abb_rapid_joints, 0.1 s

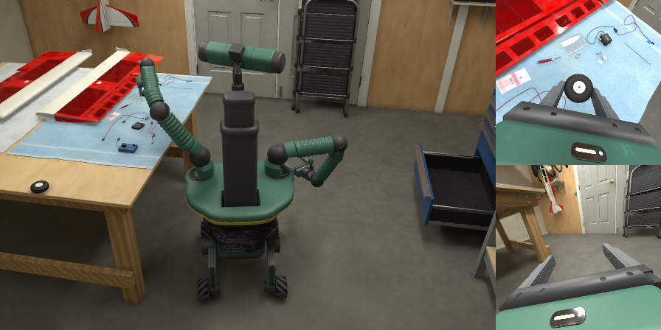R joints 89 76 18 123 80 65 -18, 405 -332 280, 92 39 -7, 39 -92 7, 110. L joints 103 34 102 76 141 -74 6, 470 495 715, 54 17 -83, 31 -95 1, 62. Torso joints 207. Base. Camera -1935 40 1805, 83 -3 -55, -4 -100 0
T_ROB_R: MoveAbsJ [88.5,75.7,18.2,123.1,79.5,64.7,-17.9], vmax, fine, tool0;
T_ROB_R: g_MoveTo 110.0;
T_ROB_L: MoveAbsJ [103.4,34.3,101.7,75.6,141.2,-74.1,6.0], vmax, fine, tool0;
T_ROB_L: g_MoveTo 61.6;
Set_torso [206.7];
Set_base [0.0,0.0,0.0];

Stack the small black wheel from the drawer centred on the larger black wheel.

T_ROB_R: MoveAbsJ [88.5,75.7,18.2,123.1,79.5,64.7,-17.8], vmax, fine, tool0;
T_ROB_L: MoveAbsJ [103.5,34.2,101.8,75.6,141.2,-74.1,6.1], vmax, fine, tool0;
T_ROB_L: g_MoveTo 51.8;
Set_base [-54.5,32.3,6.9];
